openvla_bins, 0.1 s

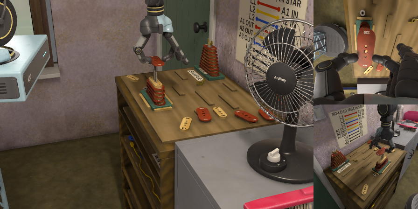R 2 -159 1446, 4 90 44, 96 -15 24, 36, tips 0 -32 158, 30 94 176, 0 27 160, -30 102 174. Camera 642, -1 -91 -42

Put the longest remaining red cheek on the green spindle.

128 129 128 128 128 128 35 128 128 128 128 128 128 128 128 128 128 128 128
